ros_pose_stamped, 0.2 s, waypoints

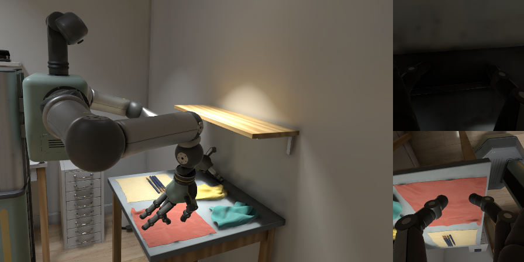R 366 -372 109, -1 25 -97, -100 0 1, 30, tips 0 -25 145, 23 103 129, 0 23 147, -23 98 133. L 776 108 17, 71 -4 -70, -8 -100 -3, 85, tips 0 52 145, 23 -97 134, 0 -50 147, -23 -103 128. Base. Camera 72 -1086 560, 42 88 -22, 91 -42 7
right_pose: {position: {x: 0.3656, y: -0.3717, z: 0.1086}, orientation: {x: -0.702, y: 0.701, z: 0.094, w: 0.085}}
right_gripper: {position: 0.0304}
right_thumb: {thumb_x: 0.0000, thumb_y: -0.0249, thumb_z: 0.1449}
right_index: {index_x: 0.0230, index_y: 0.1028, index_z: 0.1291}
right_middle: {middle_x: 0.0000, middle_y: 0.0232, middle_z: 0.1468}
right_ring: {ring_x: -0.0230, ring_y: 0.0979, ring_z: 0.1333}
left_pose: {position: {x: 0.7762, y: 0.1078, z: 0.0172}, orientation: {x: 0.921, y: -0.041, z: 0.388, w: 0.003}}
left_gripper: {position: 0.0850}
left_thumb: {thumb_x: 0.0000, thumb_y: 0.0524, thumb_z: 0.1452}
left_index: {index_x: 0.0230, index_y: -0.0965, index_z: 0.1344}
left_middle: {middle_x: 0.0000, middle_y: -0.0504, middle_z: 0.1466}
left_ring: {ring_x: -0.0230, ring_y: -0.1033, ring_z: 0.1284}
base: {forward: 0.0000, left: 0.0000, turn_left: 0.000}

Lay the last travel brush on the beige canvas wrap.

right_pose: {position: {x: 0.3656, y: -0.3714, z: 0.1085}, orientation: {x: -0.702, y: 0.701, z: 0.094, w: 0.085}}
right_gripper: {position: 0.0306}
right_thumb: {thumb_x: 0.0000, thumb_y: -0.0246, thumb_z: 0.1448}
right_index: {index_x: 0.0230, index_y: 0.1025, index_z: 0.1295}
right_middle: {middle_x: 0.0000, middle_y: 0.0231, middle_z: 0.1468}
right_ring: {ring_x: -0.0230, ring_y: 0.1025, ring_z: 0.1286}
left_pose: {position: {x: 0.7740, y: 0.1084, z: 0.0172}, orientation: {x: 0.920, y: -0.036, z: 0.389, w: 0.003}}
left_thumb: {thumb_x: 0.0000, thumb_y: 0.0516, thumb_z: 0.1452}
left_index: {index_x: 0.0230, index_y: -0.1013, index_z: 0.1299}
left_middle: {middle_x: 0.0000, middle_y: -0.0500, middle_z: 0.1466}
left_ring: {ring_x: -0.0230, ring_y: -0.1024, ring_z: 0.1290}
base: {forward: 0.0000, left: -0.0007, turn_left: 0.000}
